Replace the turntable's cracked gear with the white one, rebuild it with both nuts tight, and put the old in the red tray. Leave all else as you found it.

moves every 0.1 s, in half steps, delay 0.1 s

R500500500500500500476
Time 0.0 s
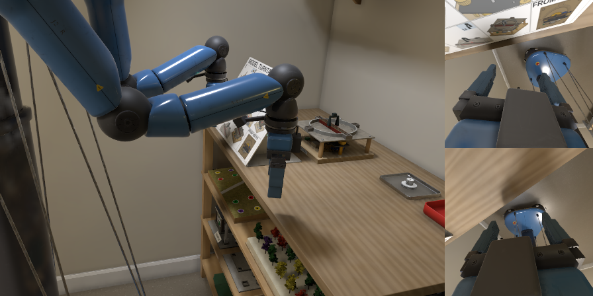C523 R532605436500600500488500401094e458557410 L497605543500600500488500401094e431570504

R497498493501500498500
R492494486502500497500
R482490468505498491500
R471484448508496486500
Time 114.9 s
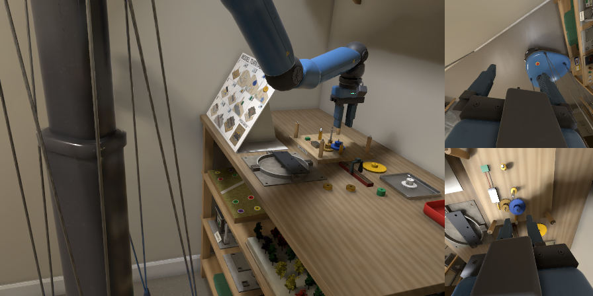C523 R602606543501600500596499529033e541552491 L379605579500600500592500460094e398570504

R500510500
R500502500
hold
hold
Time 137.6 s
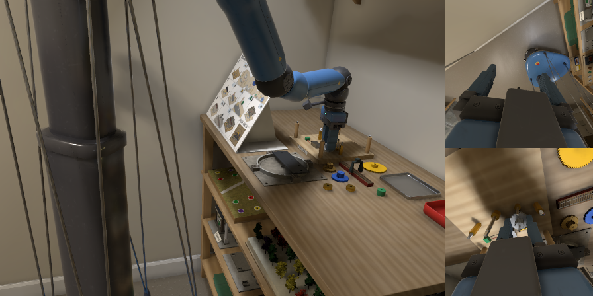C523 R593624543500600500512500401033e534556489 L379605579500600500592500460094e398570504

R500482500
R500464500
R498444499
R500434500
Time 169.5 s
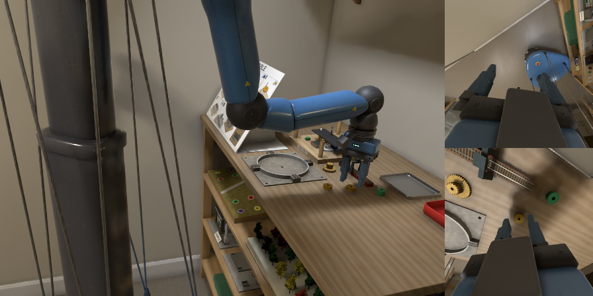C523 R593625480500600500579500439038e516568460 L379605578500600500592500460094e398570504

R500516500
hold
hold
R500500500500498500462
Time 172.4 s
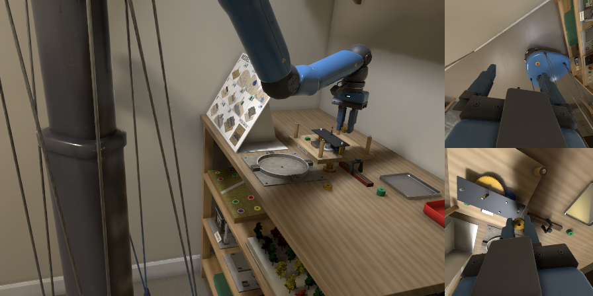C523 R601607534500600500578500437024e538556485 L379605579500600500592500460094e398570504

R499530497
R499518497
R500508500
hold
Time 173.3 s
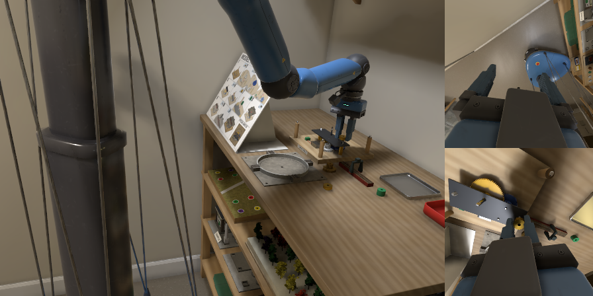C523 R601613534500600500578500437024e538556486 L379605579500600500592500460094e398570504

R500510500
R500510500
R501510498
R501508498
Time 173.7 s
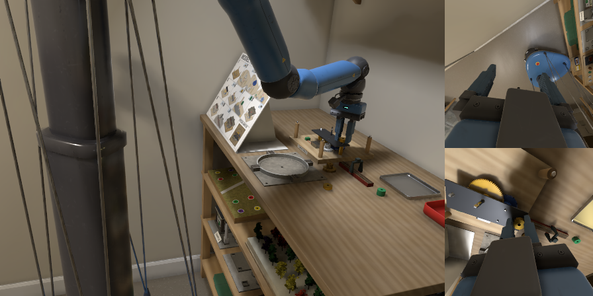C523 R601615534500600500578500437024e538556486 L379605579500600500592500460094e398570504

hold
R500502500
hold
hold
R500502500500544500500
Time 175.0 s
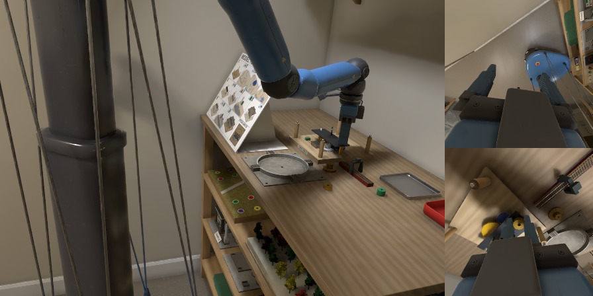C523 R601616534500600500460500408024e538556486 L379605578500600500592500460094e398570504

R499502502500604500500
R499502502500604500500
R499502502500604500500
R499502502500604500500
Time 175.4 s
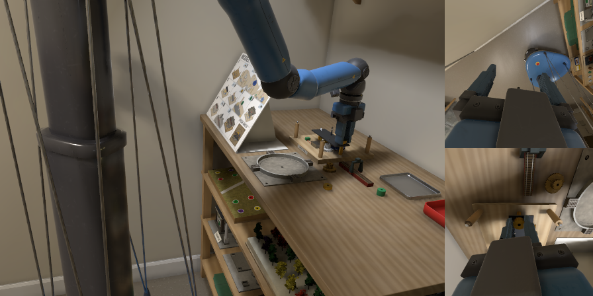C523 R601616533500600500407500463024e538556485 L379605578500600500592500460094e398570504

R499502502500604500500
R500502500500604500500
R502504501500598500510
R502504501500562500500
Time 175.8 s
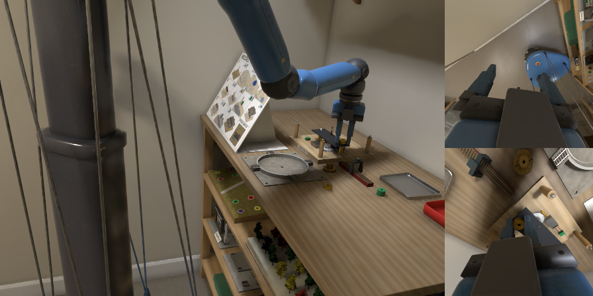C523 R601616533500600501408500540024e537556485 L379605578500600500592500460094e398570504

R502504501500522500500
hold
R500498500500492500500
R498498499500454500500
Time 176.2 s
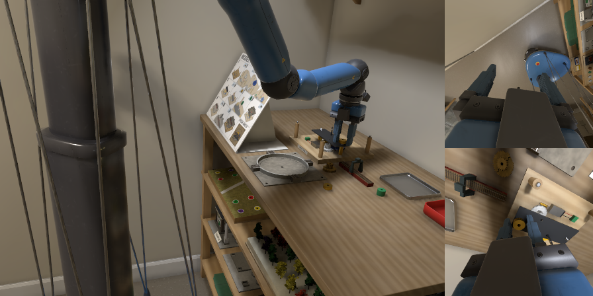C523 R601616534500600500422500563034e538556485 L379605579500600500592500460094e398570504

R498498499500414500500
R500498500500396500500
R500498500500392500500
R500500500500392500500
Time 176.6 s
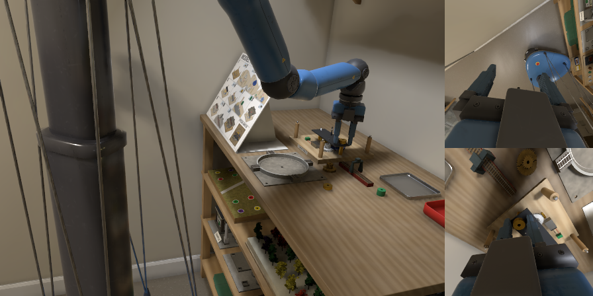C523 R601616534500600500401500514034e538556486 L379605578500600500592500460094e398570504

R500500500500392500500
R500500500500392500500
R500498500500392500500
R500498500500392500500
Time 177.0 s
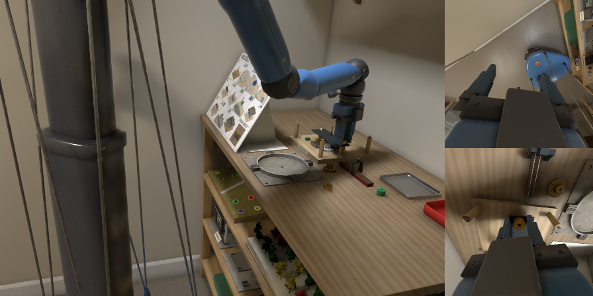C523 R601616534500600500423500437034e538556486 L379605579500600500592500460094e398570504

R500498500500392500500
R500500500500392500500
R500500500500392500500
R500500500500392500500
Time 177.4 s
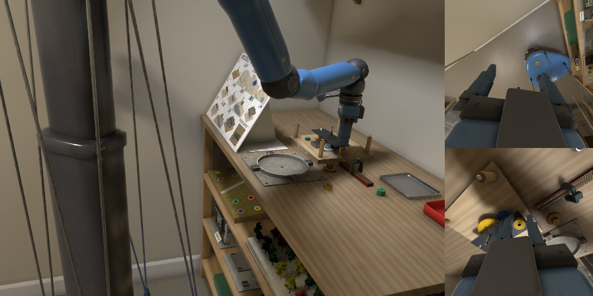C523 R601616534500600500494500400034e538556486 L379605579500600500592500460094e398570504

R500500500500392500500
R498500499500392500500
R498498499500392500500
R500498500500392500500
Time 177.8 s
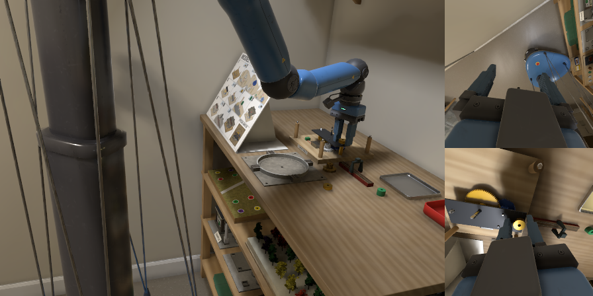C523 R601616534500600500570500428034e537556485 L379605579500600500592500460094e398570504

R500500500500392500500
R500500500500392500500
R500500500500392500500
R500498500500392500500
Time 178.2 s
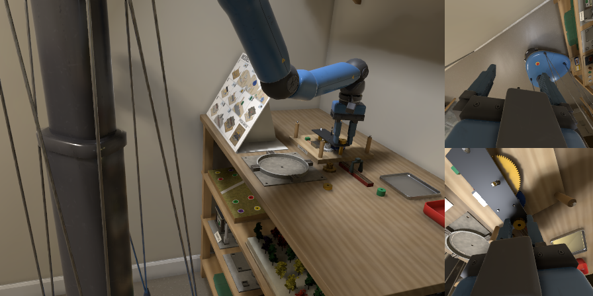C523 R601616534500600500600500502034e537556485 L379605579500600500592500460094e398570504

R500498500500392500500
R500498500500392500500
R500500500500392500500
R500500500500392500500
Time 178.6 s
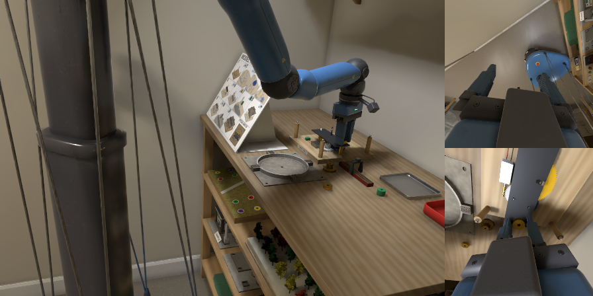C523 R601616534500600500574500568034e538556486 L379605579500600500592500460094e398570504

R500500500500392500500
R500498500501392498500
R500498500501400498466
R499500497500436500500
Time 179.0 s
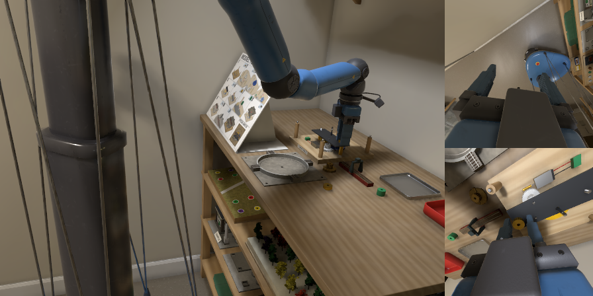C523 R601616534500600500500500600034e538556486 L379605579500600500592500460094e398570504

R498500499500474500500
R500500500
hold
hold
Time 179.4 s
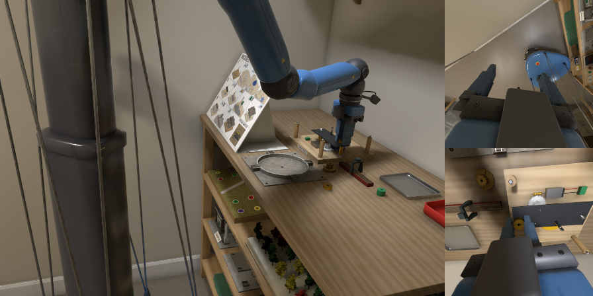C523 R601616534500600500461500592024e537556485 L379605579500600500592500460094e398570504

hold
hold
R500500500500546500500
R500500500500592500500
R500500500500606500500
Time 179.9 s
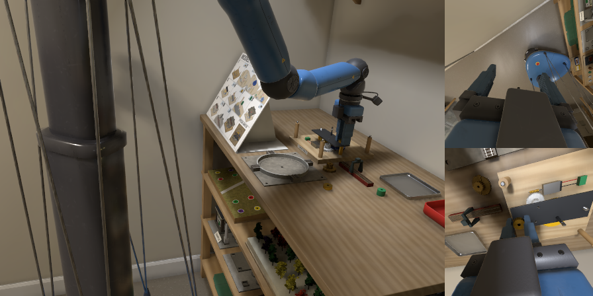C523 R601616534500600500484500599024e537556485 L379605578500600500592500460094e398570504

R500500500500608500500
R500500500500608500500
R500500500500608500500
R500500500500608500500
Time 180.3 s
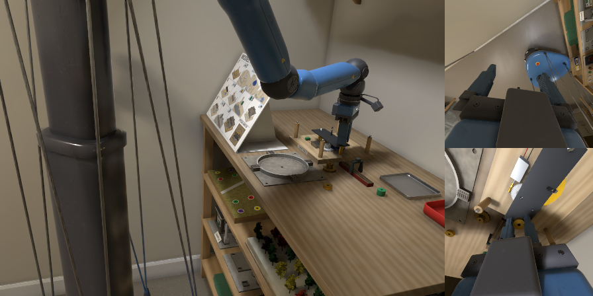C523 R601616534500600500561500579024e537556485 L379605579500600500592500460094e398570504

R500500500500608500500
R500500500500608500500
R500500500500608500500
R500500500500608500500
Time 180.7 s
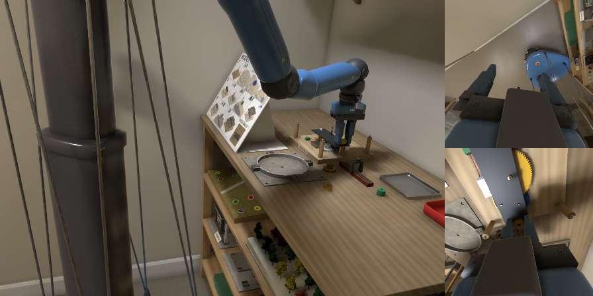C523 R601616534500600500600500509024e537556485 L379605579500600500592500460094e398570504

R500500500500610500500
R500500500500610500500
R500500500500608500500
R500500500500608500500
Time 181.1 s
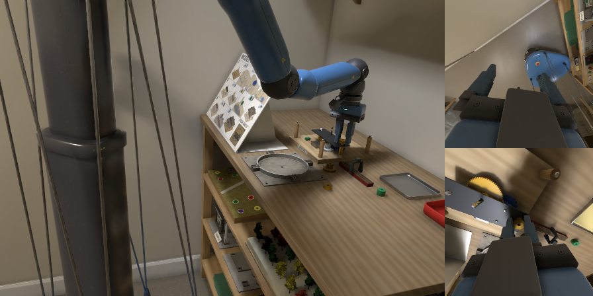C523 R601616534500600500574500432024e538556486 L379605579500600500592500460094e398570504

R500500500500608500500
R500500500500608500500
R500500500500608500500
R500500500500610500500
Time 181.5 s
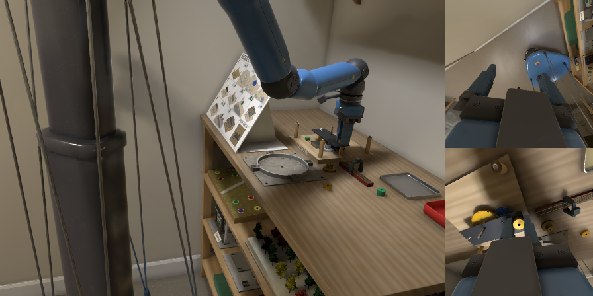C523 R601616534500600500501500400024e538556486 L379605579500600500592500460094e398570504

R500500500500610500500
R500500500500608500500
R500500500500608500500
R500500500500608500500
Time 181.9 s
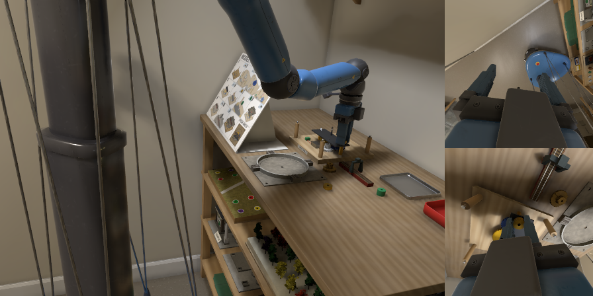C523 R601616534500600500427500432024e538556485 L379605579500600500592500460094e398570504

R500500500500608500500
R500500500500608500500
R500500500500608500500
R500500500500608500500
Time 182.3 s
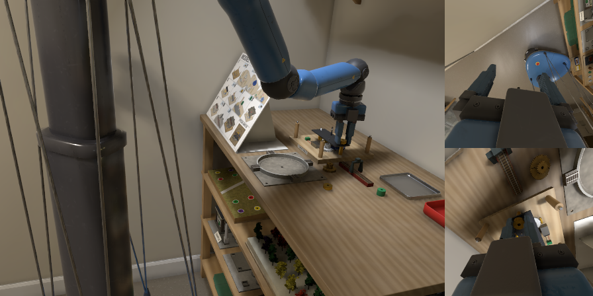C523 R601616534500600500400500508024e538556485 L379605579500600500592500460094e398570504

R500500500500600500510
R500500500500564500500
hold
hold
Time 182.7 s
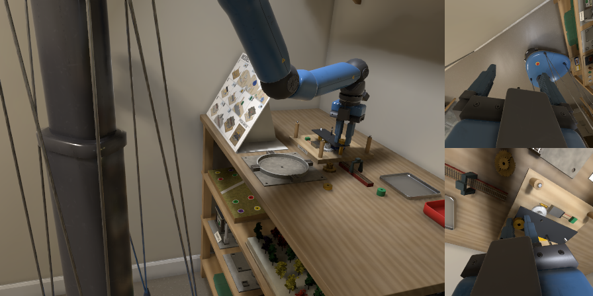C523 R601616534500600500421500562024e537556485 L379605579500600500592500460094e398570504

hold
hold
R500500500500492500500
R500500500500454500500
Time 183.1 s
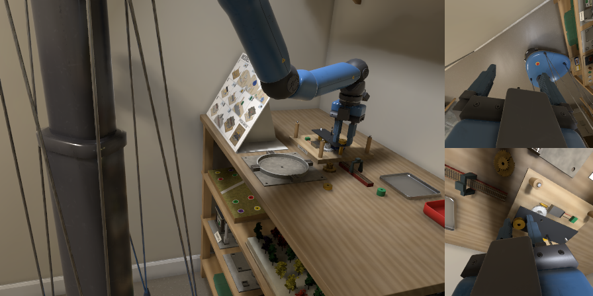C523 R601616534500600500421500561034e537556485 L379605579500600500592500460094e398570504

R500498500500414500500
R500498500500396500500
R500500500500394500500
R500500500500392500500
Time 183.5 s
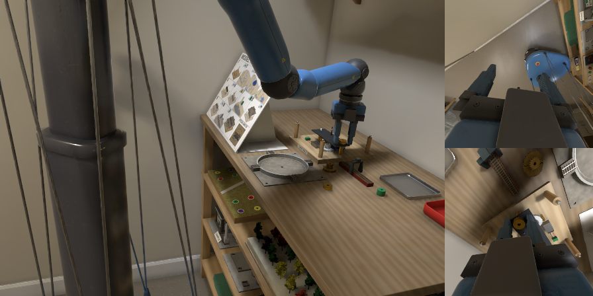C523 R601616534500600500400500502034e538556485 L379605579500600500592500460094e398570504

R500500500500392500500
R500500500500392500500
R498500499500392500500
R498498499500392500500
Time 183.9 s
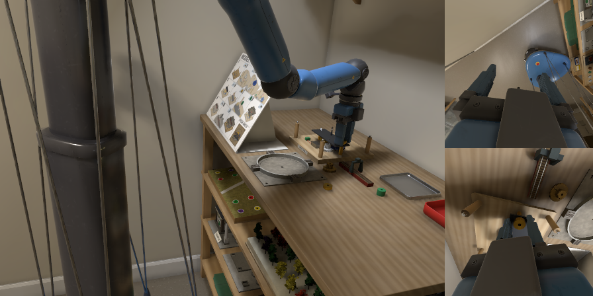C523 R601616534500600500431500428034e538556486 L379605579500600500592500460094e398570504

R500498500500392500500
R500500500500392500500
R500500500500392500500
R500500500500392500500
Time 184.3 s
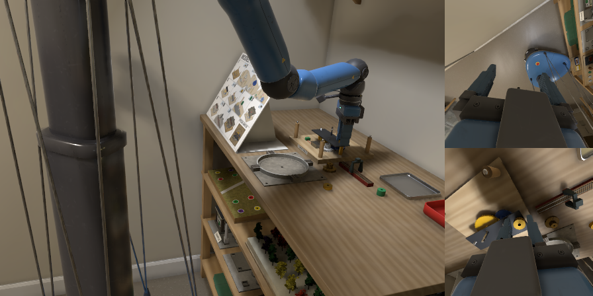C523 R601616534500600500506500400034e537556485 L379605579500600500592500460094e398570504

R500500500500392500500
R501500498500394500500
R501498498500392500500
R500498500498392499500
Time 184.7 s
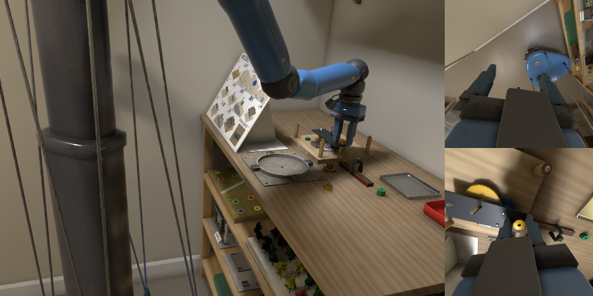C523 R601616534500600500570500429034e538556485 L379605579500600500592500460094e398570504

R500500500498392499500
R500500500500392500500
R500500500500392500500
R500498500500392500500
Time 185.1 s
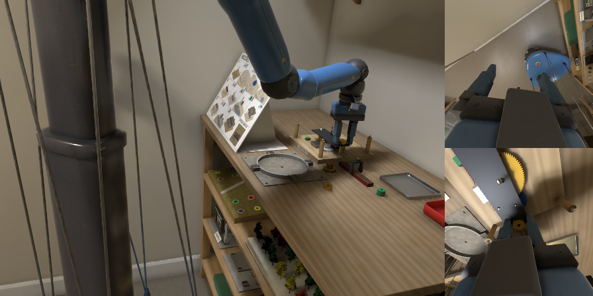C523 R601616534500600500599500513034e537556486 L379605579500600500592500460094e398570504

R498498499500392500500
R500500500500392500500
R500500500500392500500
R500498500500392500500
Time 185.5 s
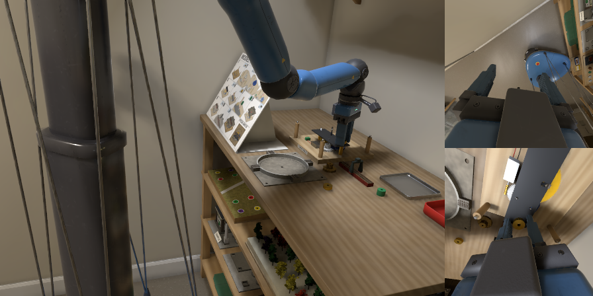C523 R601616534500600500558500582034e537556485 L379605579500600500592500460094e398570504

R498500499500392500500
R498500499500392500500
R500500500500400500466
R500500500500436500500
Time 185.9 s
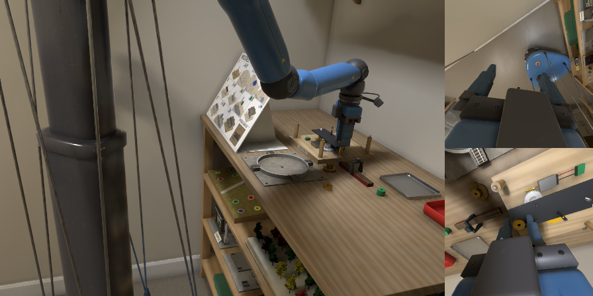C523 R601616534500600500480500598034e537556485 L379605579500600500592500460094e398570504

R500500500500476500500
R500498500500494500500
hold
hold
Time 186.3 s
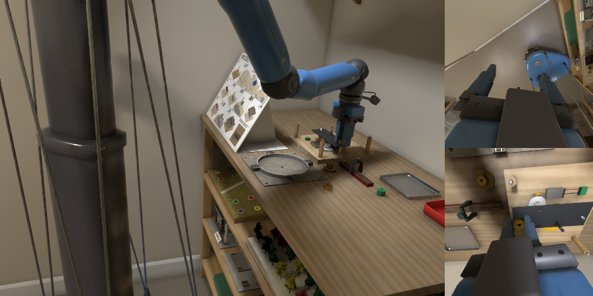C523 R601616534500600500461500592024e537556485 L379605579500600500592500460094e398570504

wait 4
R500496500
hold
hold
R500496500500546500500
R500496500500592500500
R500496500500606500500
R500496500500608500500
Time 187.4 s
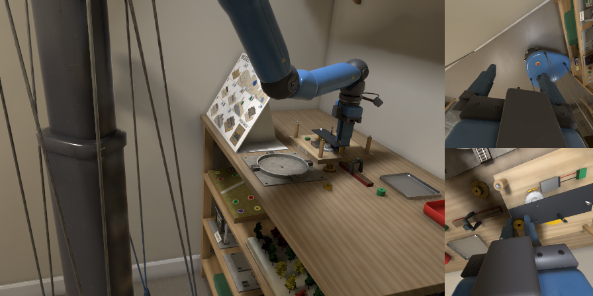C523 R601616534500600500494500600024e537556485 L379605579500600500592500460094e398570504

R500496500500608500500
R500496500500608500500
R500496500500608500500
R500496500500608500500
